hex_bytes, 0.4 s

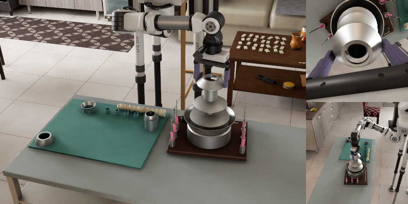R 187 753 1350, 0 100 0, -87 0 50, 102. Base. Camera 1024, -2 53 85, 100 4 0

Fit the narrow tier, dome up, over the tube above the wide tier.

8007FA842800800800290800800800
